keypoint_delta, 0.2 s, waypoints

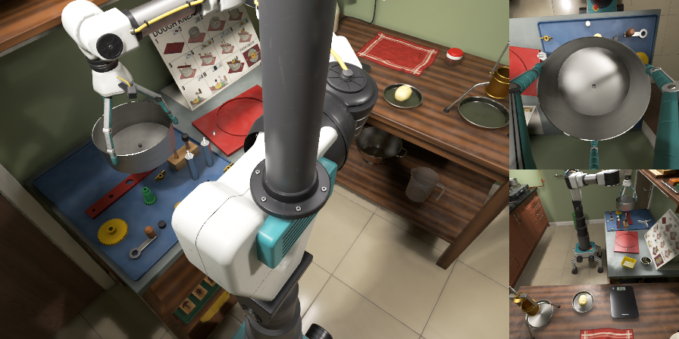R -340 615 635, -1 100 0, -95 -1 -31, 175, tips 0 -107 192, 89 52 195, -92 53 193. Base. Camera 1677, -4 78 63, 100 5 0

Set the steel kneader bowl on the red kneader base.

R576498590503499494500501502t500523508i476485508m528480510 B500501500
